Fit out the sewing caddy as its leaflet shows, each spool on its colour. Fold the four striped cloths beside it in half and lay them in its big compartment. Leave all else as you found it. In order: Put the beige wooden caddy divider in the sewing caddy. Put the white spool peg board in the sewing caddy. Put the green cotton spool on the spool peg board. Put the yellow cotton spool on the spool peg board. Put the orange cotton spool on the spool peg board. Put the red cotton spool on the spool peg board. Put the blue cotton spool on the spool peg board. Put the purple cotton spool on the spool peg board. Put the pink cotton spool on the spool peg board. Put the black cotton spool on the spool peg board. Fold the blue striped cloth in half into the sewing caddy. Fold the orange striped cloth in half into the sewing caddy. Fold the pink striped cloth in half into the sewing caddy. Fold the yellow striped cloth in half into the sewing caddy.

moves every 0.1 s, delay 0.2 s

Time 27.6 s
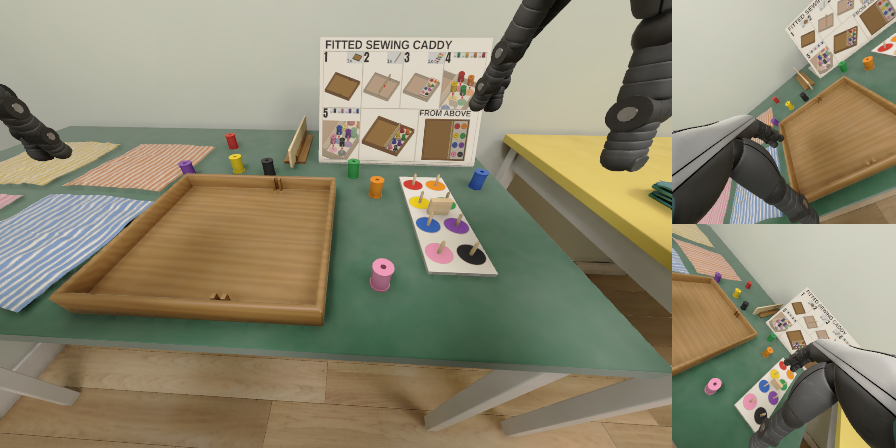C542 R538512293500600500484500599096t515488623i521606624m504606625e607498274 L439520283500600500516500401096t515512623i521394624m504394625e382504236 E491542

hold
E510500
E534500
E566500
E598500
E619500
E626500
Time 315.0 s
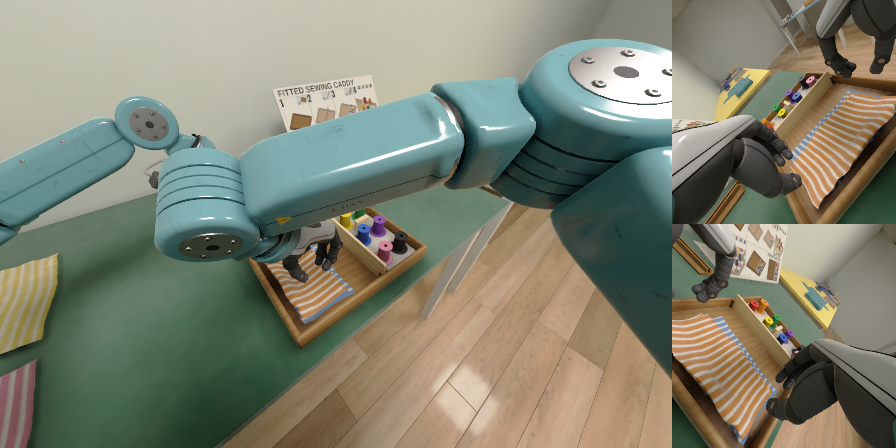C542 R491575306500600500567500575024t515527624i521567626m504567625e544516293 L459575341500600500412500452022t515472625i521435626m504435625e390545278 E500542

L500500501 B499501541
B499501549
B498500556
B498500561
B498501566
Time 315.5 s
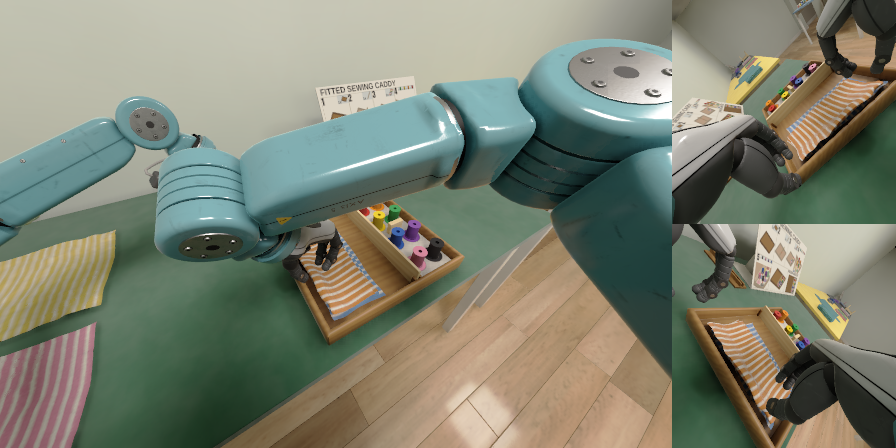C542 R491575306500600500567500575024t515527624i521567626m504567625e542516294 L459575341500600500412500452022t515472625i521435626m504435625e389545277 E500542

B498501571
B498500575
B498500577
B498501578
B497501579
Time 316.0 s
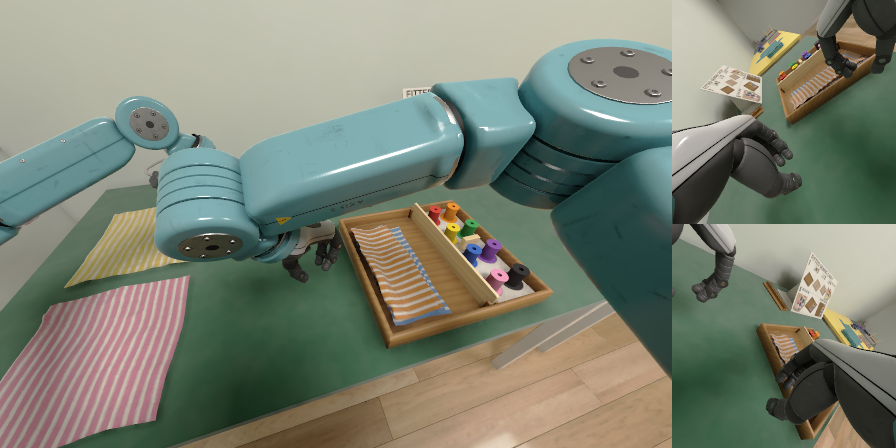C542 R491575306500600500567500575024t515527624i521567626m504567625e542516294 L459575341500600500412500452022t515472625i521435626m504435625e388545276 E500542

B497501578
B498500577
B498500575
B498501572
B498501567
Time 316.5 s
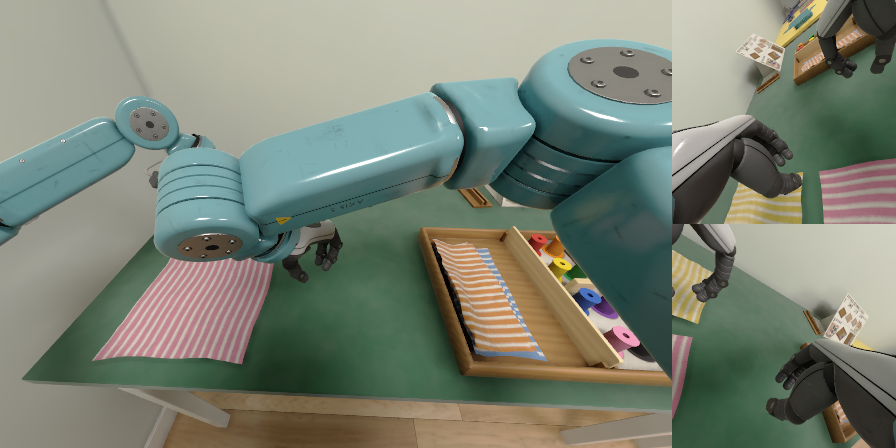C542 R491575306500600500567500575024t515527624i521567626m504567625e542516294 L459575341500600500412500452022t515472625i521435626m504435625e388545276 E500542

B498500562
B498500557
B498500550
B499501543
B499501535
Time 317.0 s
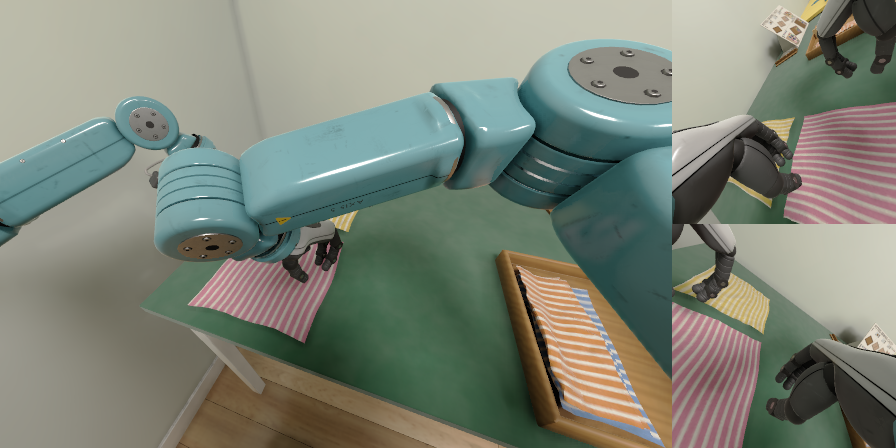C542 R491575306500600500567499575024t515527624i521567626m504567625e543516294 L459575341500600500412500452022t515472625i521435626m504435625e389545278 E500542

B499500527
B500500519
B500500510
hold
hold
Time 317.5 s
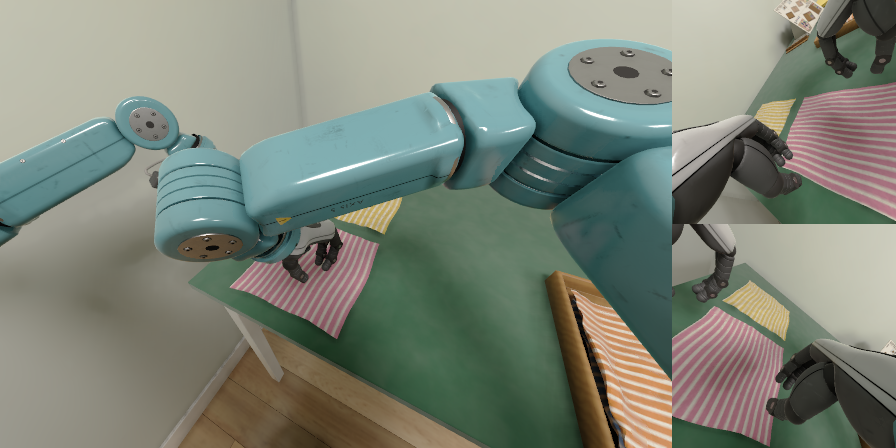C542 R491575306500600500567499575024t515527624i521567626m504567625e545516293 L459575341500600500412500452022t515472625i521435626m504435625e391545280 E500542

hold
hold
R502502502500499500500t500497500i500503500m500503500 L501502500500498500500t500502500i500498500m500498500
R506504504500497500500t500491500i500508500m500509500 L502504500500496500500t500508500i500493500m500493500
R509507506500495500500t500486500i500514500m500514500 L503507500500494500500t500513500i500487500m500487500
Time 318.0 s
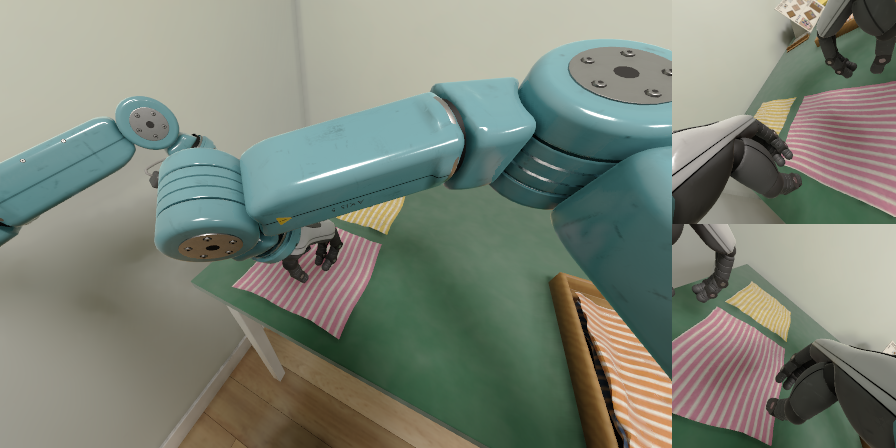C542 R491576306500600500566499575025t515527624i521567626m504567625e545516293 L459575341500600500413500451023t515472625i521434626m504434625e391545280 E500542

R510509507500494500500t500482500i500517500m500517500 L505509500500492500500t500517500i500483500m500483500
R511509508500494500500t500481500i500518500m500518500 L505510499500491500500t500518500i500482500m500482500
R512509508500494500500t500481500i500518500m500518500e513498501 L505509499500491500500t500519500i500482500m500482500
R512509508500494500500t500485500i500514500m500514500e513490498 L505509500500491500500t500517500i500484500m500483500
R511509508500494500500 L505510500500491500500m500489500
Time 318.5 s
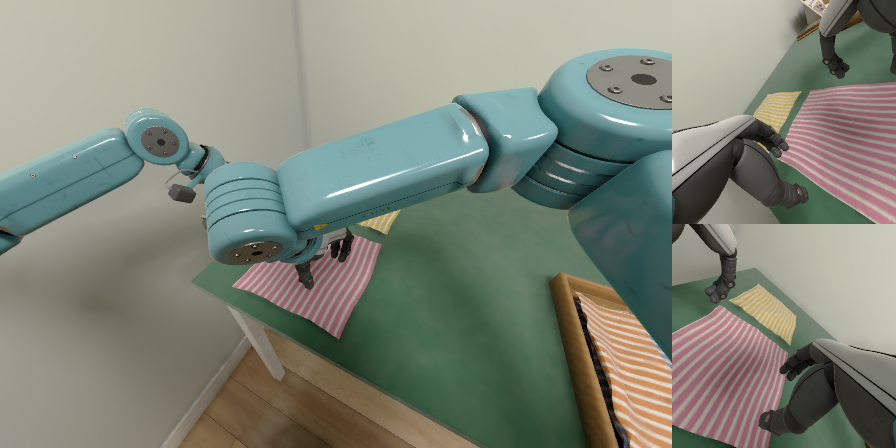C542 R497580310500600500558499581072t515504624i521591626m504591625e552517295 L461580341500600500420500439068t515494625i521412626m504412625e390546279 E500542

R511509509500494500500 L505510500500491499500
R511510508500494500500 L505509500500491499500
R511509508500494500500 L504509499500491500500
R511509508500494500500 L505509499501491500500
R512510508500494500500 L505510500501491500500
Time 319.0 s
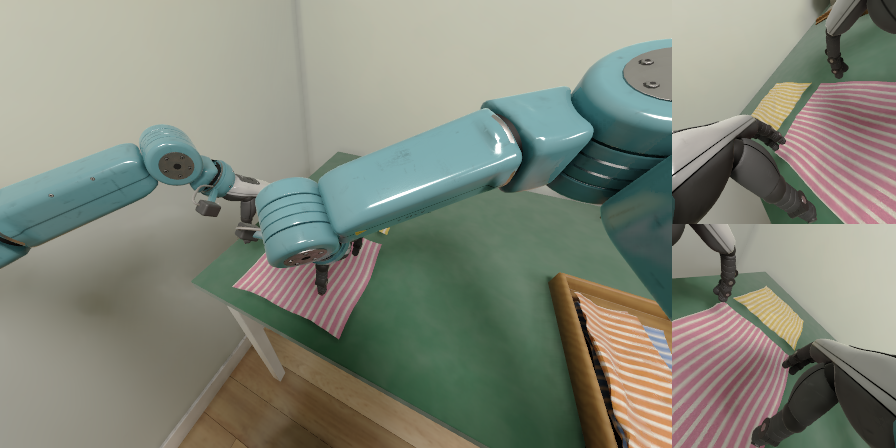C542 R502585314500600501550499587090t515494624i521599626m504599625e558516295 L463585341500600500431500428090t515506625i521401626m504401625e391547279 E500542

R512509508500494500500e517508502 L505510500500492500500
R511509508500494500500e517509502 L504510500500492500500
R511510508500494500500e516508501 L504511500500491500500
R509512507500495500500 L504512500500493500500
R506514504500497500500 L503514499500495500500
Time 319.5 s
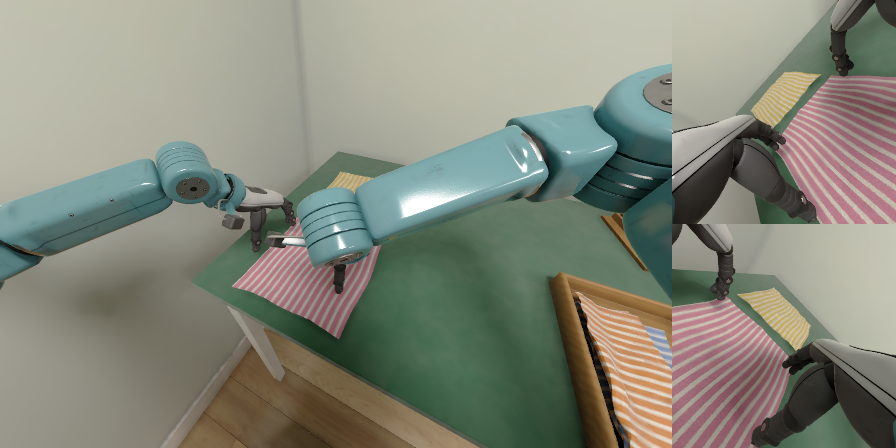C542 R509590319500600500538499592090t515494624i521599626m504599625e568520296 L466590341500600500445501417090t515506625i521401626m504401625e392550280 E500542

R503514502 L501515499
R501512501 L500512500500499500500
R500510500 L500509500
R500508500 L500507500
R500507500 L500507500e499500500
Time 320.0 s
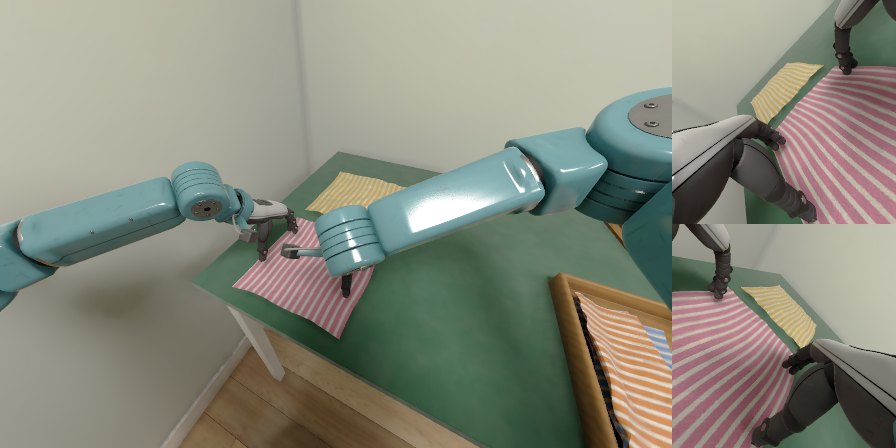C542 R510597320500600500536499593090t515494624i521599626m504599625e570524297 L467597341500600500449501414090t515506625i521401626m504401625e393553280 E500542

R500507500 L500507500
R500506500 L500506501
R500504500 L500505500
R500504500 L500504500
R500504500 L500503500
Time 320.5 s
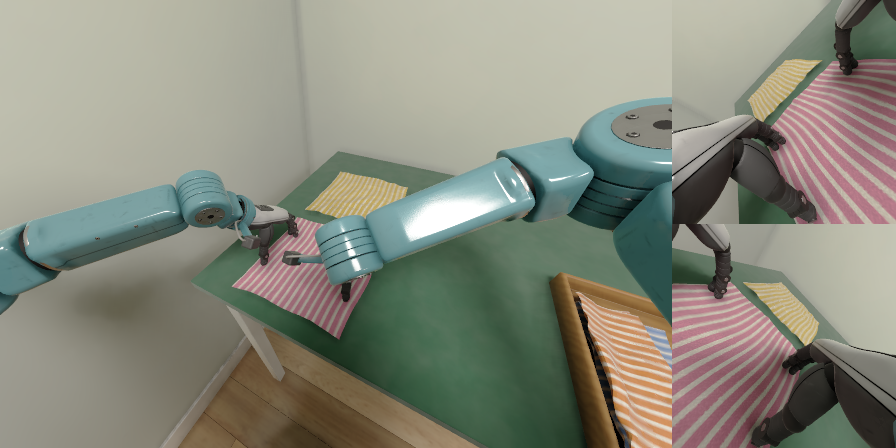C542 R511600320500600500536499593090t515494624i521599626m504599625e569525297 L467600341500600500449501414090t515506625i521401626m504401625e393554280 E500542

L500502500
R500502500 L500502500
Rm500501500 Lt500499500i500501500m500501500
Lt500494501i500504501m500503500
Lt500492501i500505501
Lm500503500
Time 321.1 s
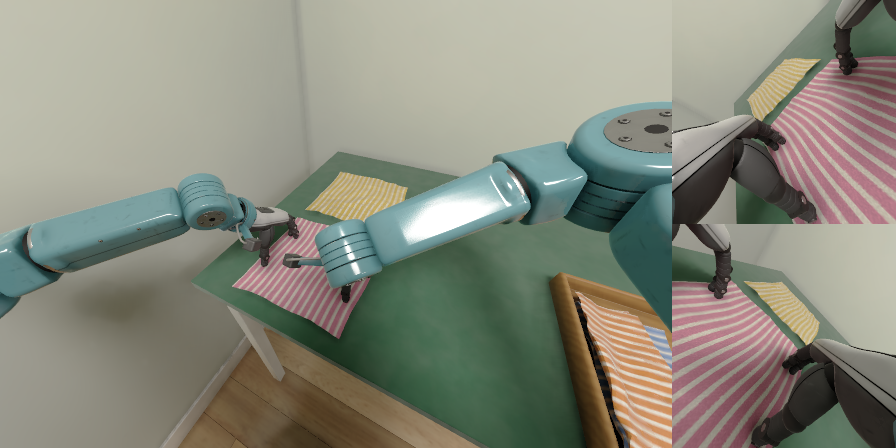C542 R510601320501600501536499593090t515494624i521599626m504599625e569526297 L467601341500600501449501414089t515505625i521402626m504401625e393554280 E500542

Lt500495501i500502500
Lt500498500
Rt500507500i500496499m500494500 Lt501493501i500503500m500503500
Rt500512500i500490499m500488500 Lt501485501i500508500m500506500
Rt500513500i500490499 Lt501480501i500511501m500508500
Rt500513500i500488500m500487500 Lt501480500i500510500m500507500
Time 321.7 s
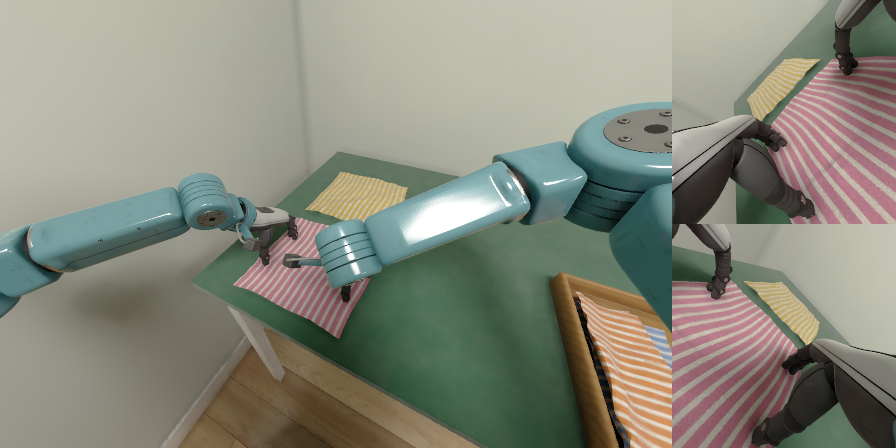C542 R510601320501600501536499593086t515496624i521596626m504598625e569526297 L467601341500600500449501414081t515502625i521407626m504404625e393554280 E500542

Rt500513500i500487500m500488500 Lt501482499i500509500m500506500
Rt500514500i500486500m500488500 Lt501485499i500507499m500505500
Ri500495500m500488500 Lt501486498i500508499m500507500
Rt500505500i500495500m500495500 Lt501484497i500512498m500511499
Rt501504500m500495500 Lt501481495i500514497m500514498
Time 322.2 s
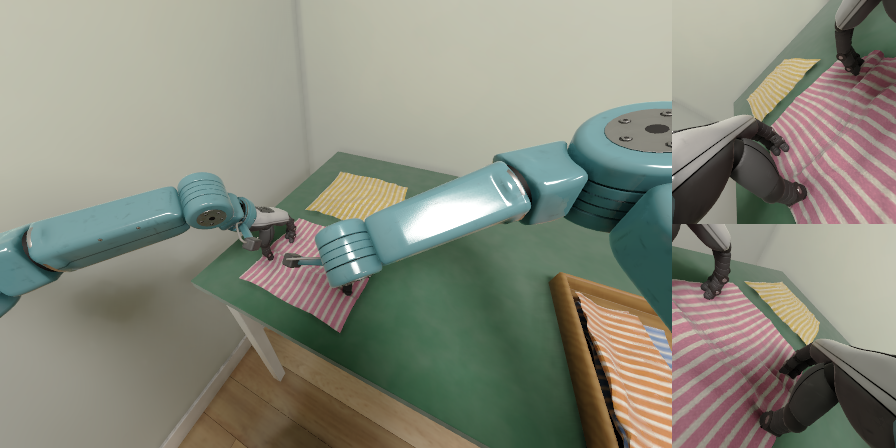C542 R510601320500600501536499593051t515512624i521576625m504580625e569526298 L467601341500600500449500414051t515484625i521421626m504415625e393554280 E500542

Rm500499500 Lt501482495i500513497m500514498
Rt501513499i500493499m500496499 Lt501490497m500510499
Rt502521497i500488498m500493499 Lt500499500i500503500m500505500
Rt502523496i500487497m500492498 Lt499505502i500500501m500503501
Rt502519496i500490498m500493499 Lt499507502i500498501m500501501
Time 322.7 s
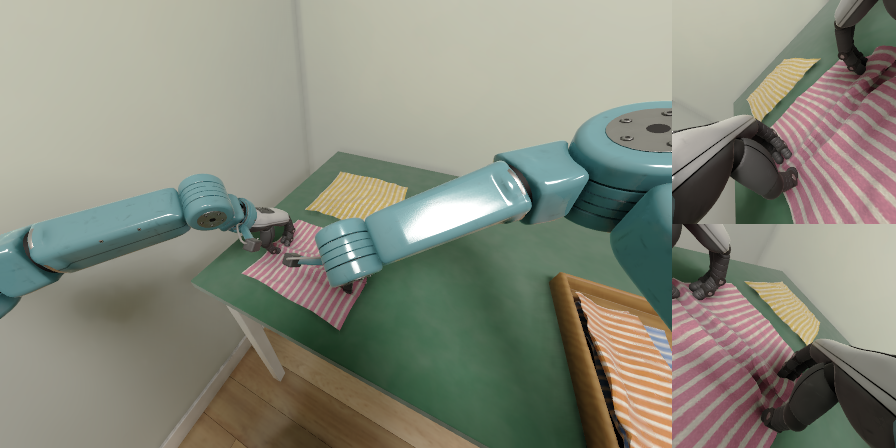C542 R510601320500600500536500593038t515519624i521569624m504575625e569526297 L467601341500600500449501414015t517464621i521437623m504432623e393554280 E500542

Rt500507499i500495500m500494500 Lt499506502i500499501m500501501
Rt499498501i500500501m500496501
Rt499494503 Lt500503502i500499501
Rt499495502i500501501m500497500
Rt499496501i500501501m500498500 Lt500503501
Rt500496501m500498500 Lm500501501
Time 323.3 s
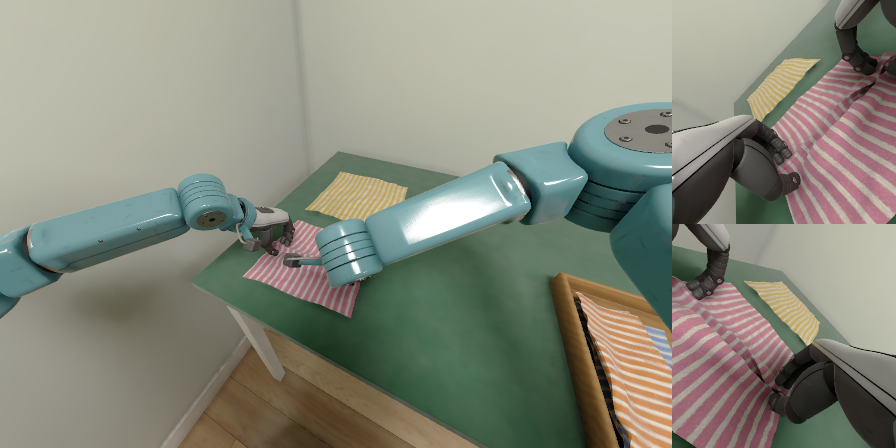C542 R511601321500600501536499593018t516531623i521561624m504567624e569526297 L467601341500600501449501414021t515470624i521434625m504434625e393554280 E500542

R500501500i500501501 L501501501
R500501501 L502501503
R501502502t500497501 L502501504
R501502503 L502501504
hold
hold
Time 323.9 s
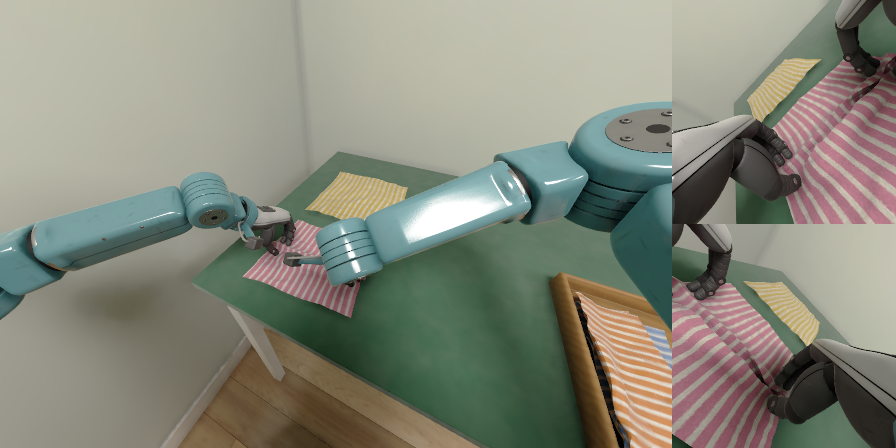C542 R511601321500600501536499593020t515529624i521561625m504565625e569526297 L467601342500600500449500414024t515473624i521434625m504435625e394554281 E500542

Rt500499500
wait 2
Li500505500m500506500
Rm500499501
Li500505500m500506500
Li500505500
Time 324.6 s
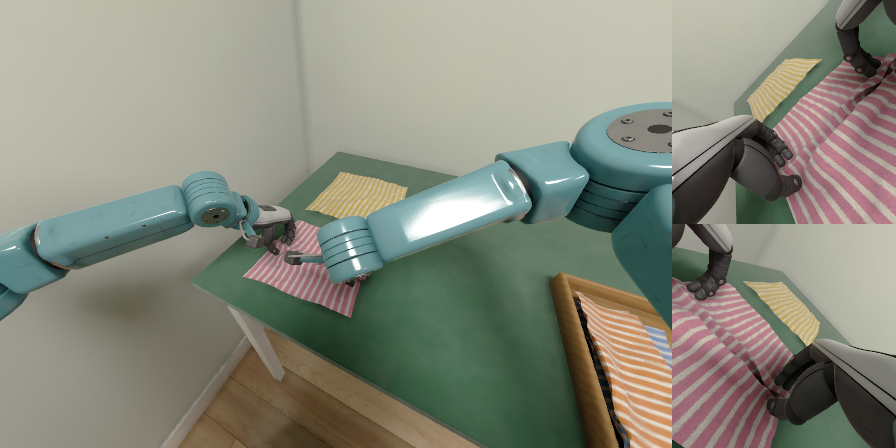C542 R511601321500600500536500593021t515527624i521561625m504565625e570526297 L468601342500600500449501414022t515474624i521436625m504437626e394554281 E500542

L500502500i500503500
hold
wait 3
Ri500495500m500494500
hold
Ri500496500
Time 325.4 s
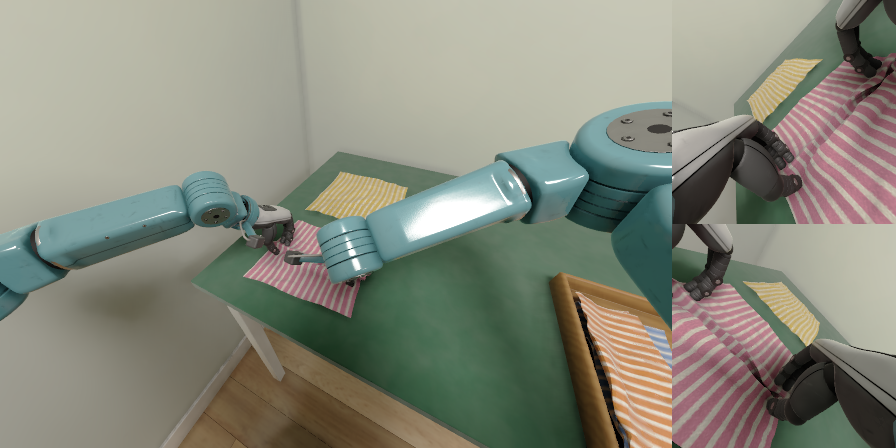C542 R511601322500600501536499593021t515527624i521561625m504564625e570526297 L468601342500600501448501414018t515474624i521442625m504441626e394554281 E500542

Ri500499500
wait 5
Lt500494501
Lt501490500
L500502500t501489499
Lt502486498
Lt502486497
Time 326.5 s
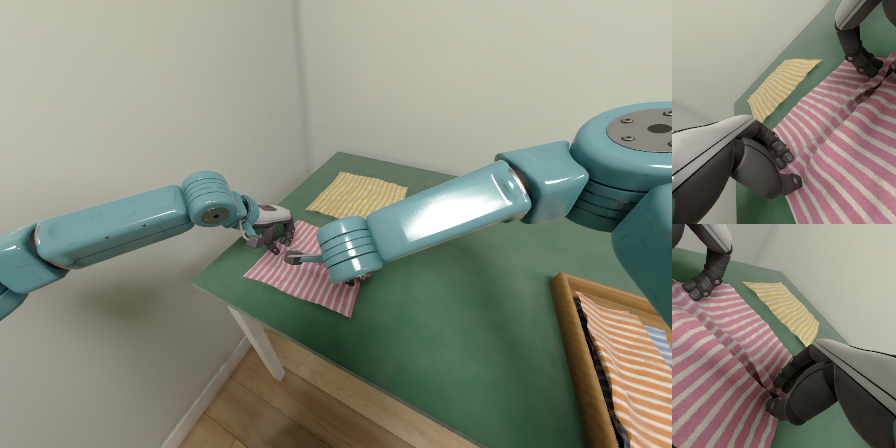C542 R511600322501600501536499593017t515527624i521558625m504561626e569526298 L468601342500600500449500414014t515471625i521442625m504442625e394554281 E500542

Lt502486497
Lt502488497
hold
hold
hold
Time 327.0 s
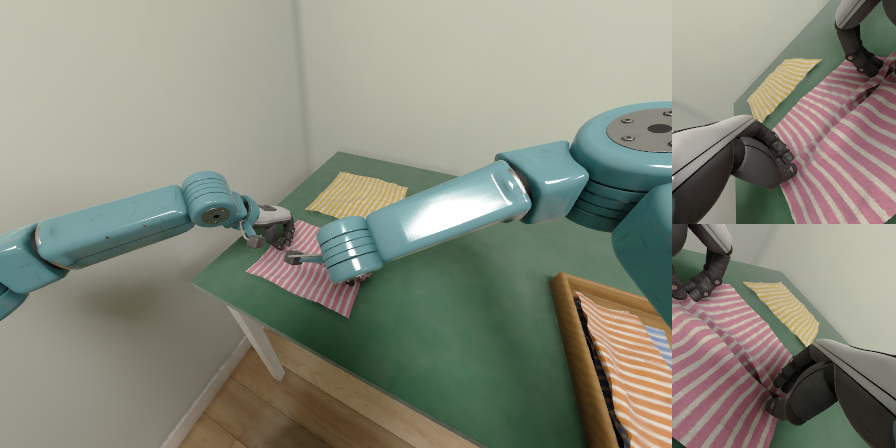C542 R511600322500600501536499593017t515527624i521558625m504561626e569526297 L468601342500600500449501414000t517456623i521441625m504442625e394554281 E500542

Li500501500
hold
Rt500508501
Rt501510500
Rt501511499
R501503501500500500500t502515497
Rt502518495
Rt502516496
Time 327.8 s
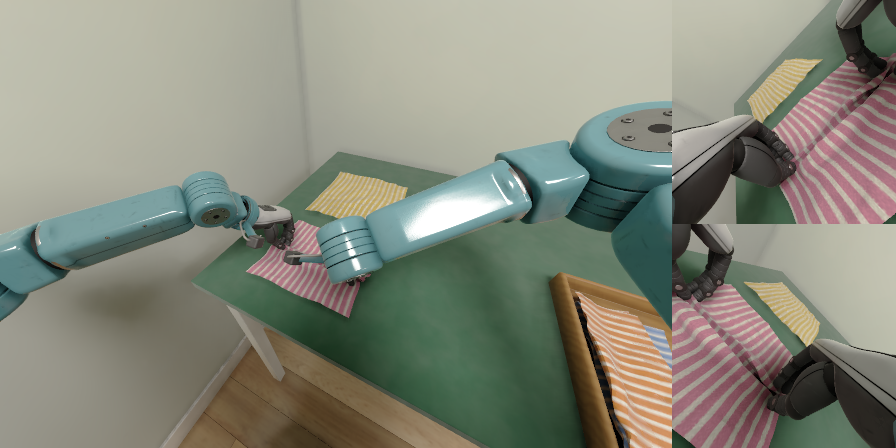C542 R511600321500600500536500593012t515532625i521558625m504559625e570526298 L468601342501600501449501414000t517455622i521440625m504442625e394554281 E500542

Rt502511497
Rt502507498
hold
Rt501505498
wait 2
Ri500490496m500490495
hold
Ri499490496m501490495
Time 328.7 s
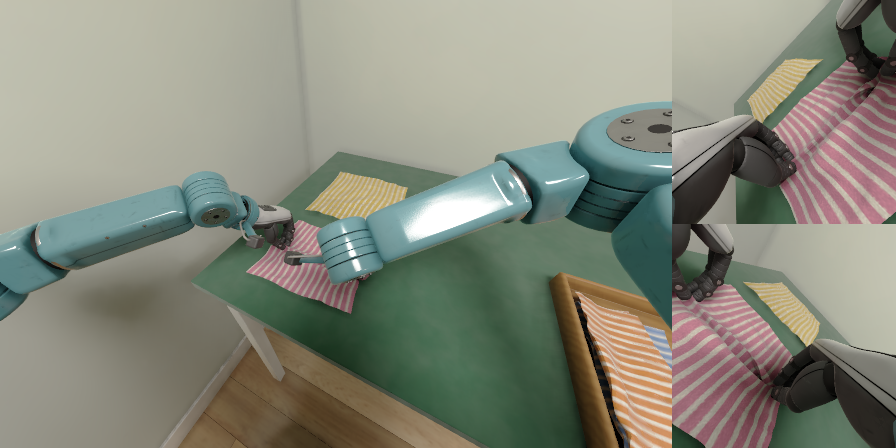C542 R511601321500600501536499593000t517543623i521558625m504558625e570526297 L468601342501600501449501414000t517455622i521441625m504442625e394554281 E500542

Ri499490496m501491495
Ri499490496
hold
Ri499490496
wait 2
L500499500
L500496500
L501492501
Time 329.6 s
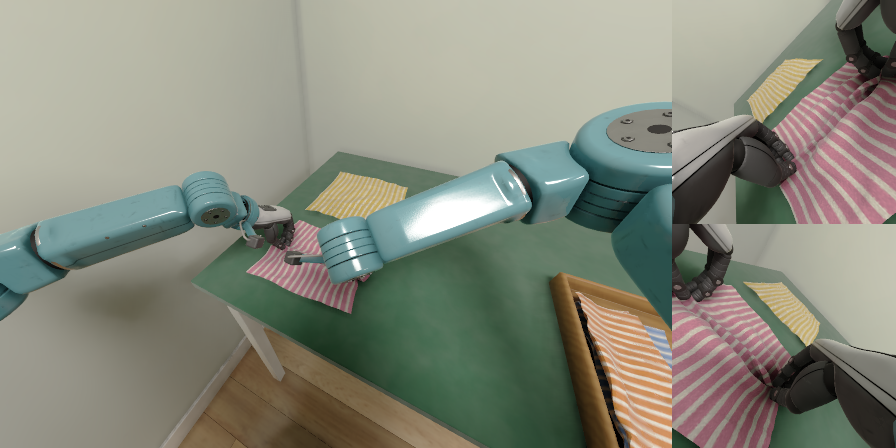C542 R511601322500600501536499593000t518541623i522555624m504552622e570526297 L468601342500600500449501414000t517455622i521440626m504442625e394554281 E500542

L501490502
L501491503
Rm500494496 L501493503
hold
hold
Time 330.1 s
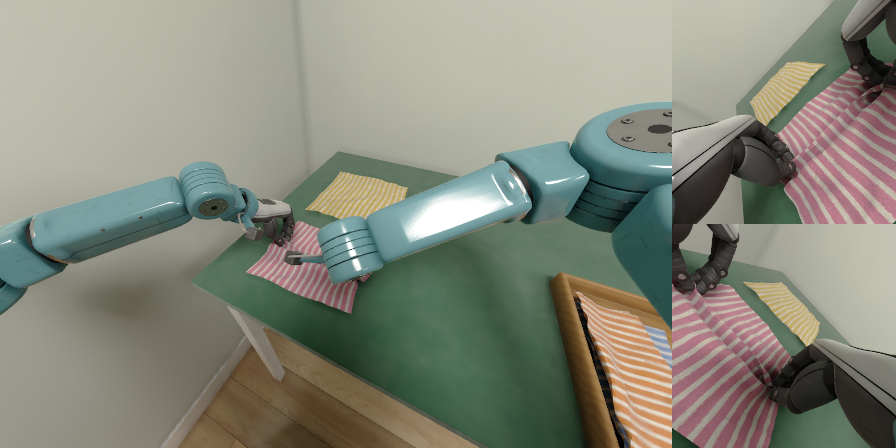C542 R511601322500600501536499593000t518541623i522555624m504551622e570526297 L468597343500600500449501414000t518454622i521440626m504442625e394553281 E500542

Rm501494496
L500500500
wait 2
Rm501494496
hold
Lt499510502
Lt499514503
Lt498516503
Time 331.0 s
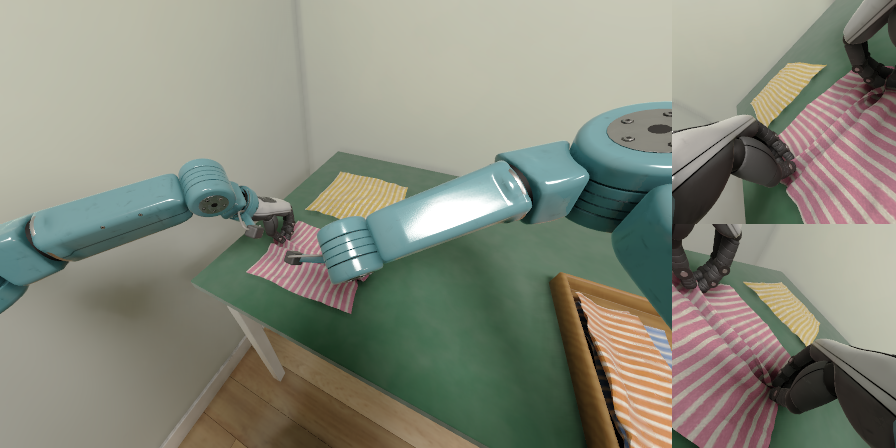C542 R511601322500600501536499593000t518541623i522555624m505551621e570526297 L468596343500600500449501414000t517455622i521440626m504442625e395552282 E500542

Lt498516502
Lt498515501
Lt498514500
Lt498514500
Lt498514499
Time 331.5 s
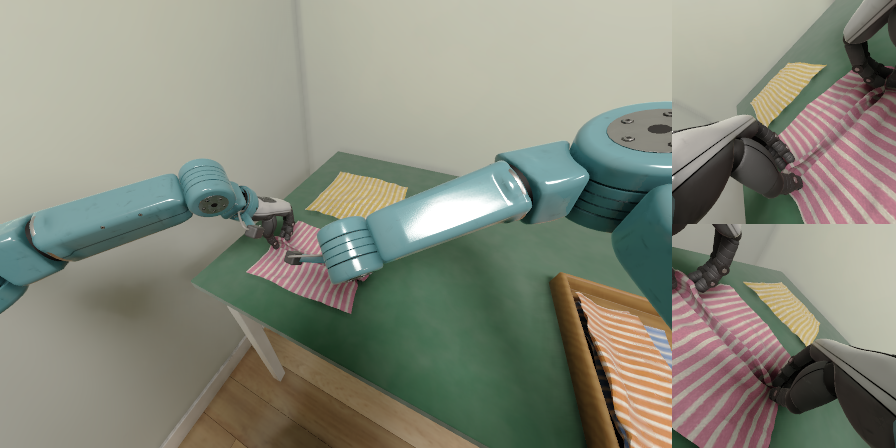C542 R511601322500600501536499593000t518541623i522555624m506551621e570526297 L468596343500600500449501414020t515476626i521442625m504442625e395552282 E500542

hold
hold
hold
hold
hold
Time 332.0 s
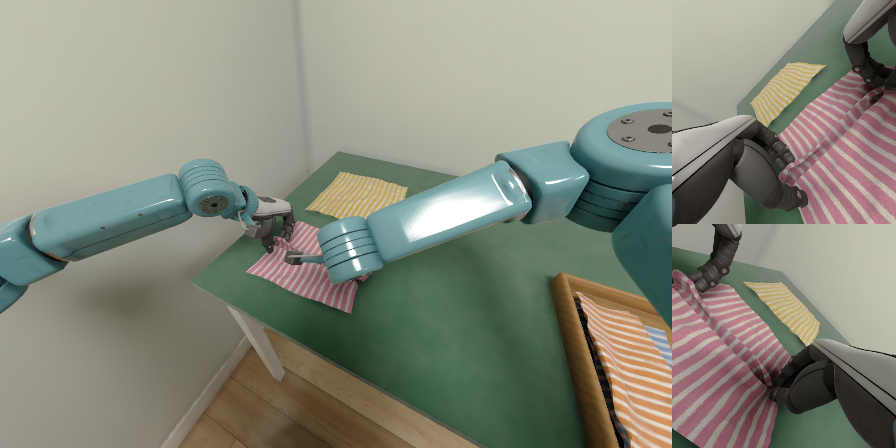C542 R511601322500600501536499593000t518541623i522555624m506551621e570526297 L468596343500600500449501414035t513492625i521442625m504442625e395552282 E500542

L500503501
L501505501
Rm499494496 L501505501
L500504501
L500503500
Rm501494496
